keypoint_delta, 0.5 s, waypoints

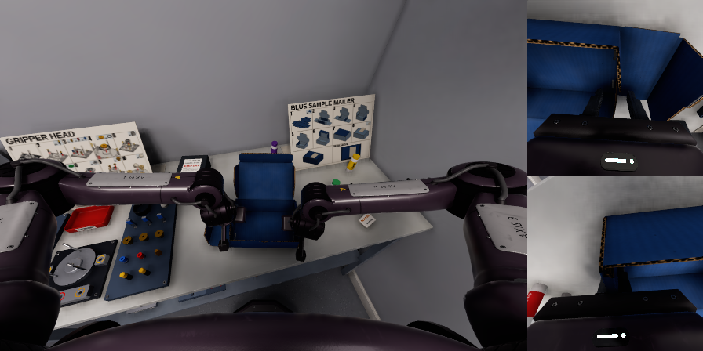R 115 604 296, 1 89 46, -100 0 3, 9. L -108 575 307, 3 91 41, -100 1 4, 43. Base. Head 0 49. Camera 625, 0 75 66, 100 0 0

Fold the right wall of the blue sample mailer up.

R499509500492500502510500502 L460417530472541412601495410 B500500500 E500500
